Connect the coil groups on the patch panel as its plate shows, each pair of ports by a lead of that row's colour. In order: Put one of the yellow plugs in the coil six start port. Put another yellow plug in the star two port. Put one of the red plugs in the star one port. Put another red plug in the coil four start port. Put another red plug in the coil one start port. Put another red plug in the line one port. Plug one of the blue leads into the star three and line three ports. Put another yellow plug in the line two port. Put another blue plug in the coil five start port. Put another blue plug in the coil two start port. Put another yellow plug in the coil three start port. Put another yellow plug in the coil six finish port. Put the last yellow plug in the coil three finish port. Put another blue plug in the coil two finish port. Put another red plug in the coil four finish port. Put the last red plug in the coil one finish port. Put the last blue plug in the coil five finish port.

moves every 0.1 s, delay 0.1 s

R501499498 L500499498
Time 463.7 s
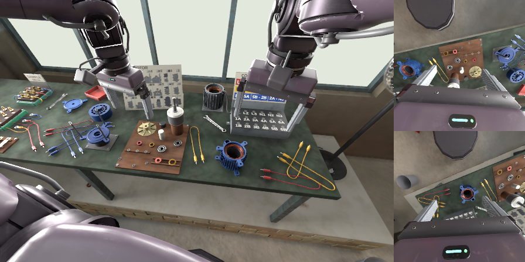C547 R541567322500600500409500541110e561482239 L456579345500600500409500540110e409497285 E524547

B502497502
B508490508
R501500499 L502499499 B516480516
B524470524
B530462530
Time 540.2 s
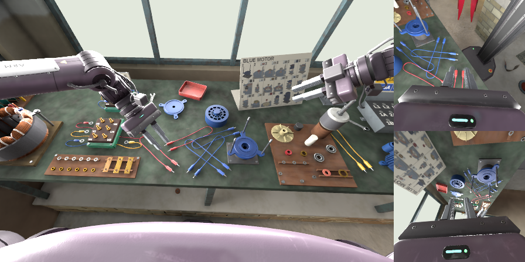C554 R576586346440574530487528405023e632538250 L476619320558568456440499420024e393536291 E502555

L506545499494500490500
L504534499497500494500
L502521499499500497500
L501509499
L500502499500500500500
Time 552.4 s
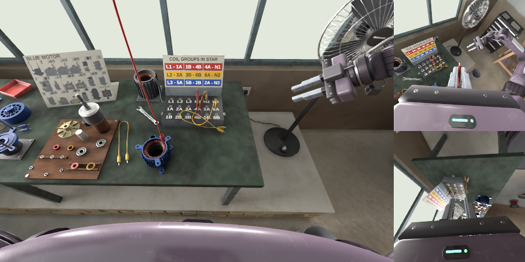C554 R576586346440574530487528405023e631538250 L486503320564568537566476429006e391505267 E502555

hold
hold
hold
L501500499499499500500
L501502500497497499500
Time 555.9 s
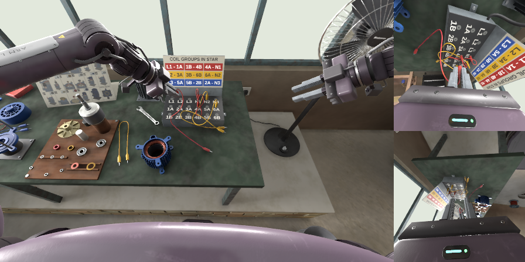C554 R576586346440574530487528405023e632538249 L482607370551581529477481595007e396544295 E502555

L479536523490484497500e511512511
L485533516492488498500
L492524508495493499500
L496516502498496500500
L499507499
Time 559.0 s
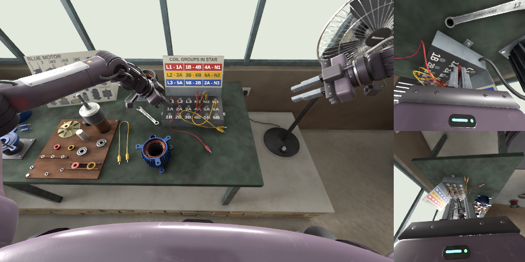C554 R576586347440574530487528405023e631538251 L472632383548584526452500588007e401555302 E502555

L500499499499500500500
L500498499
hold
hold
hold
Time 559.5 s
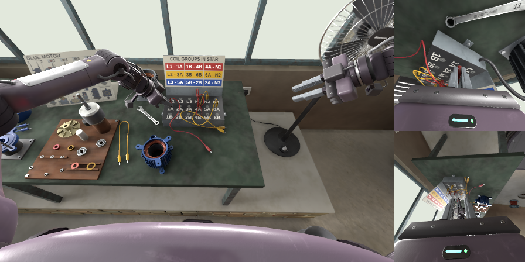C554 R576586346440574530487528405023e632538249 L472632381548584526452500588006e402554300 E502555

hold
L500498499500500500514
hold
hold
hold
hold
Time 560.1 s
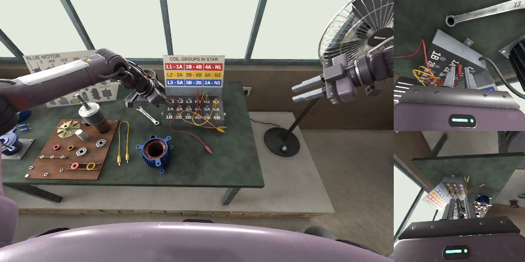C554 R576586346440574530487528405023e632538249 L473631382547584526452500588020e402554300 E502555

hold
L496495497500500500503
L490484494e493491496
L485469491e488484491
L481456488e484481487
L490456483493494498500e491484492
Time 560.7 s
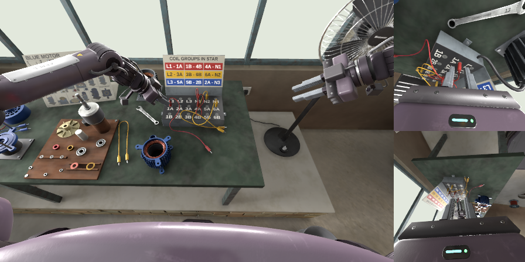C554 R576586346440574530487528405023e632538249 L469625379547584526452500588023e398550297 E502555

L509471475480485496500e505488504
L526486471471479496500e519494516
L534498469467476498500e526502522
L536503469466475499500e529504523
L535505468466475501500e531502522
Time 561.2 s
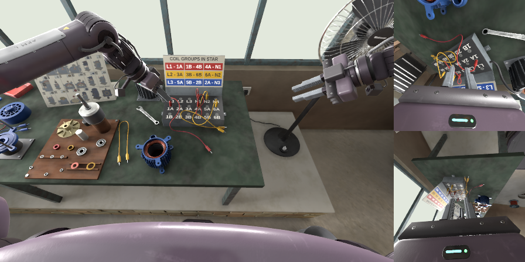C554 R576586346440574530487528405023e632538249 L475611367547588507430532564023e401546300 E502555

L534505468467475503500e531495519
L534504469467475505500e534488517
L534506469467475508500e536493517
L534509469468476510500e537501516
L532515470469477511500e538510514
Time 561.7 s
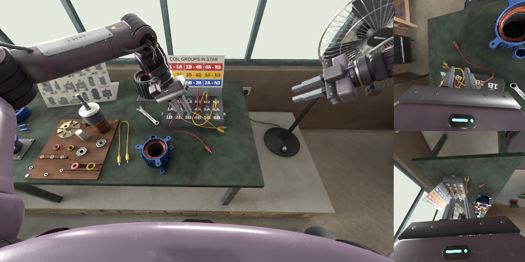C554 R576586346440574530487528405023e632539249 L495614350545585473411546497023e418543309 E502555

L529524473469478512500e543517512
L524534477472481513500e545522511
Re499498503 L518541482478485512500e544525506
L512538487485489509500
L507526492491493505500
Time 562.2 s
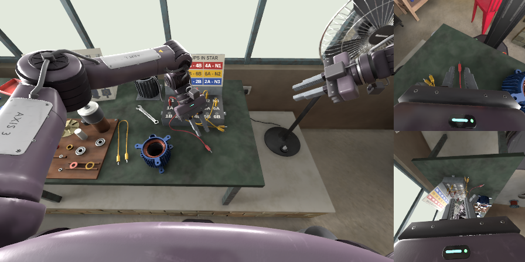C554 R576585346440574530487527405023e631538249 L509629337541574446415509447023e439551315 E502555

L502516495495496502500
hold
hold
L499499498
hold
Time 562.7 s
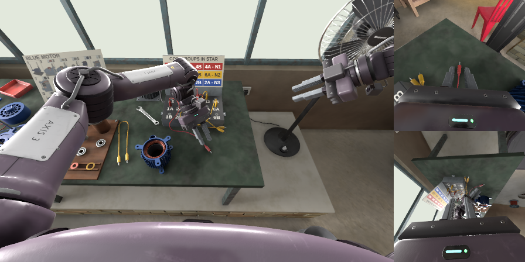C554 R576585346440574530487528405023e631538249 L512637336542570443419500441023e446558315 E502555

L500502496
L501506494
L502511492
L503514492
L502513494
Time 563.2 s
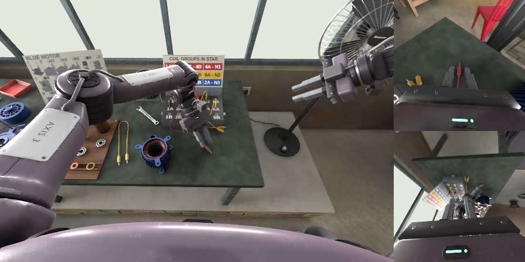C554 R576585346440574530487528405023e631538249 L512640334542570443419500441023e445560314 E502555

L501510496
L500506498501500501500
L499502498
hold
hold
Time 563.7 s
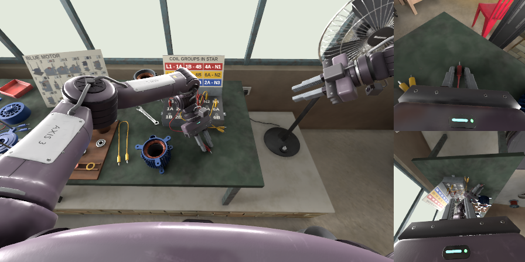C554 R576585346440574530487528405023e631538249 L513645333541571443419500441023e446562314 E502555

L499500498500500500477
hold
hold
hold
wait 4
L498490498501500499500
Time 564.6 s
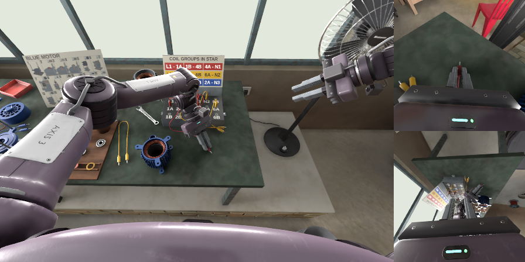C554 R576585346440574530487528405023e631538249 L513645333541571443419500441009e446562314 E502555

L498478499504502497500
L495463504511505494500
L492453508517509491500
L489451513522512489500
L487455517526515488500
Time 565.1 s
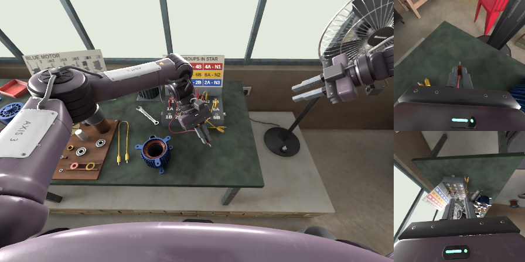C554 R576585346440574530487528405023e631538249 L512631335544576452416515448009e433556314 E502555

L483463524528517488500
L479472530530517489500
L476481535530517491500
L473488538529517493500
L472493540529517494500
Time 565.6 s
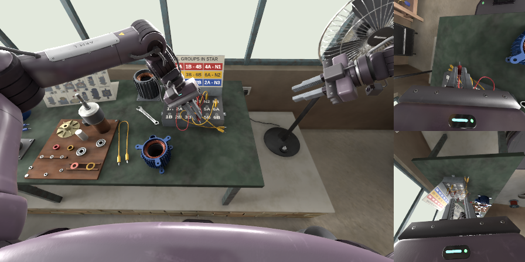C554 R576585346440574530487528405023e631538249 L502613350550585481413550494009e416545308 E502555

L472496541530517495500
L471496541530516497500
L471496541530516499500e485495491
L471497540530516501500e488495492
L472498540530516502500
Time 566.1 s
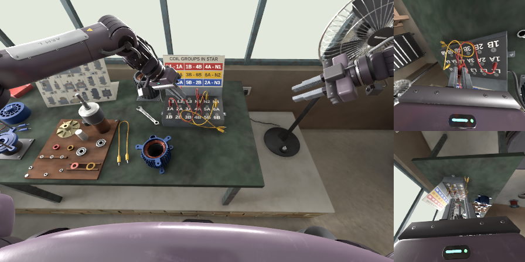C554 R576585346440574530487528405023e632538249 L487611372555583511424543549009e406542303 E502555

L473506539530515503500
L475518535528513503500
L482529524521510503500
L490535512514506502500
L496529504507503501500
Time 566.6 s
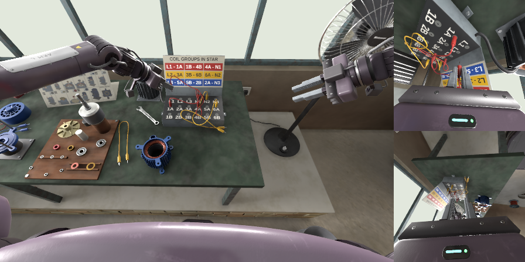C554 R576586346440574530487528405023e632538249 L474618392557574537440506580009e401547300 E502555

L499518499503501501500
L500507498
hold
hold
L499501499500500499500
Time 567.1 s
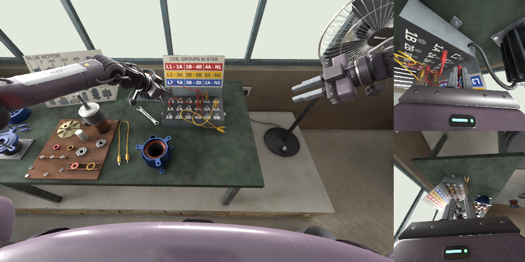C554 R576586346440574530487528405023e632538249 L473627393557572540442499582009e401551300 E502555

L498503500500499498500e502502503
L498505500e503502503
L499504499
L499506498
L498507498
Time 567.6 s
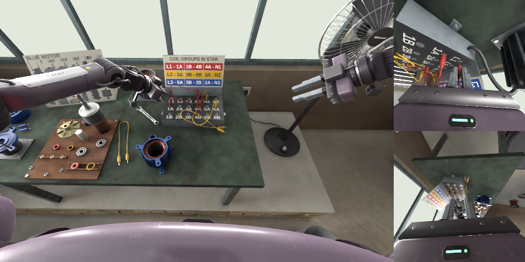C554 R576586346440574530487528405023e632538249 L473629393558571541442501581009e401552300 E502555

hold
hold
hold
L498506498499500502500
L497512497498500504500
L495518496497500505500
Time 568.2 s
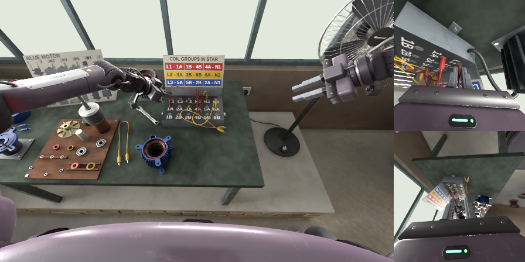C554 R576586346440574530487528405023e632538249 L473631394557571541442500581009e402553300 E502555

L493522494496500505500
L492523494
L492524494
hold
hold
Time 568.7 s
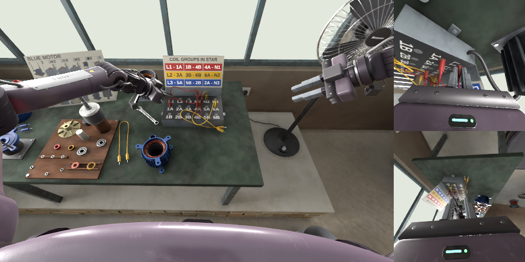C554 R576586347440574530487528405023e631538251 L472632395557571541442499582009e402554302 E502555

L496511496496499503500
L499501499498499501500
L500498499499500500500
L500498499
hold
